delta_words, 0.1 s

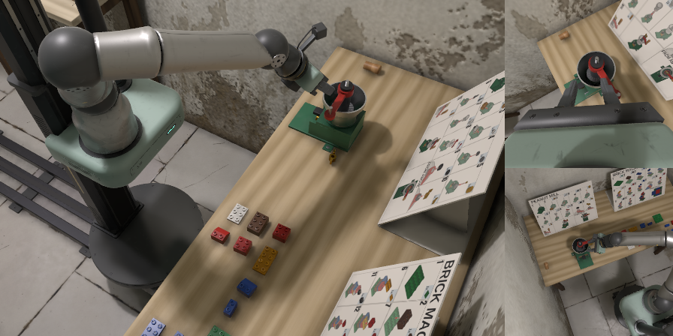R 136 784 793, 55 76 35, 54 -1 -84, 44. Camera 1765, -2 82 58, 100 3 0

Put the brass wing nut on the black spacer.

R left 48 down 17 near 14 tipnear 1 ccw 7 tipleft 2 close 3
